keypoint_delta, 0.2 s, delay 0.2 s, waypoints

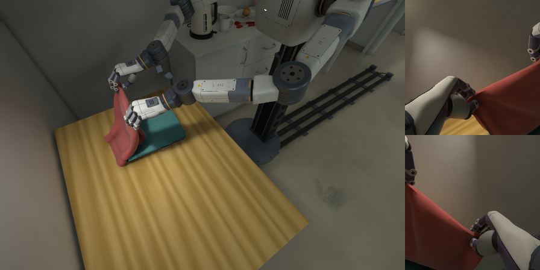R -339 515 637, -47 85 -25, -75 -53 -41, 2, tips 9 46 121, 19 60 125, 4 65 127, -13 58 123, -28 57 109. L -242 514 458, -56 82 -10, 73 55 39, 0, tips 24 -47 121, 23 -63 127, 4 -57 125, -11 -47 119, -28 -53 109. Base. Camera 706, 1 79 61, 100 -1 0

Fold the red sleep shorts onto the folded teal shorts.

R513511507496498499503503503t511532481i500476489m501485493r501498498l500500500 L513510507503502502497497499t498467479i496530487m500510494r500500500l500500500 B500500500
